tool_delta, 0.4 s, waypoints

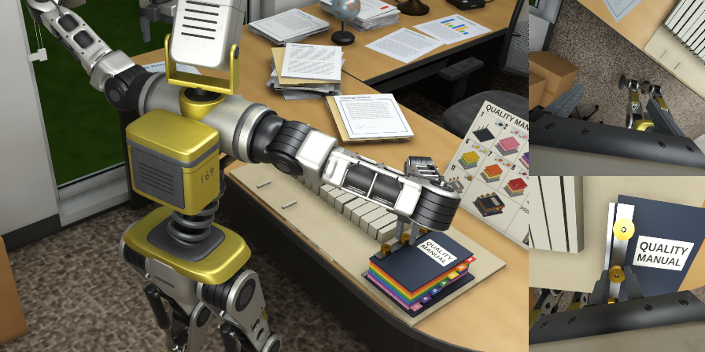R 382 1131 1297, 0 100 0, 84 0 -54, 25. L -249 791 1674, 0 100 0, 84 0 -54, 110. Base. Camera 1972, 1 59 81, 100 -2 0

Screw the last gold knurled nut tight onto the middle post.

R500500499500500599494 L500500500 B500500500
